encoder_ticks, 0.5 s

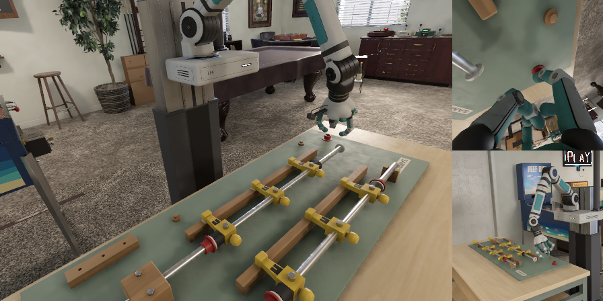R joints -15 46 107 43 37 -123, 510 228 82, -14 39 -91, -16 90 41, 39, tips 0 28 99, 27 -8 147, 16 22 109, -16 22 108, -27 -8 147. Torso joints 771. Base. Camera 865 -600 452, -67 58 -47, 67 74 -6
1877,2572,3265,2536,2470,649,39,0,28,99,27,-8,147,16,22,109,-16,22,108,-27,-8,147,771,0,0,2048

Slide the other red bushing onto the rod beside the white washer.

1929,2654,3250,2754,2625,338,39,0,28,100,27,-9,147,16,23,109,-16,22,108,-28,-9,147,771,0,0,2048
